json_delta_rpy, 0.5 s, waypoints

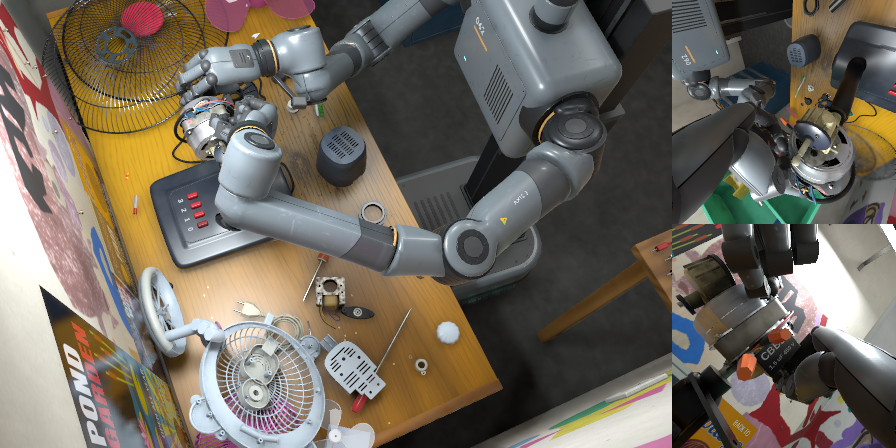R 678 -88 394, 84 -8 -54, 54 18 82, 0, tips 15 43 123, 24 48 124, 6 48 121, -14 43 56. L 625 -3 439, 45 -81 -39, 84 22 50, 0, tips 18 -33 108, 25 -55 108, 6 -44 67, -13 -40 59. Base. Camera 675 587 1384, -16 -35 -93, -95 32 4

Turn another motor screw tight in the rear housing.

{"right": {"position": {"x": -1.2, "y": 0.8, "z": 0.9}, "rotation": {"roll": -0.3, "pitch": -0.1, "yaw": 0.2}, "thumb": {"thumb_x": 5.0, "thumb_y": 26.3, "thumb_z": -12.2}, "index": {"index_x": -2.0, "index_y": -24.1, "index_z": -13.4}, "middle": {"middle_x": 0.0, "middle_y": -7.8, "middle_z": -5.2}, "ring": {"ring_x": 0.2, "ring_y": -0.6, "ring_z": 0.4}}, "left": {"position": {"x": -0.4, "y": 0.2, "z": 2.5}, "rotation": {"roll": 0.2, "pitch": 14.0, "yaw": 1.9}, "grip": 0.04, "thumb": {"thumb_x": 0.0, "thumb_y": 1.4, "thumb_z": -0.1}, "index": {"index_x": 1.0, "index_y": -5.5, "index_z": 0.5}, "middle": {"middle_x": 0.0, "middle_y": 0.1, "middle_z": 6.4}, "ring": {"ring_x": 0.0, "ring_y": 0.1, "ring_z": 5.9}}, "base": {"forward": -0.1, "left": 0.0, "turn_left": 0.0}}
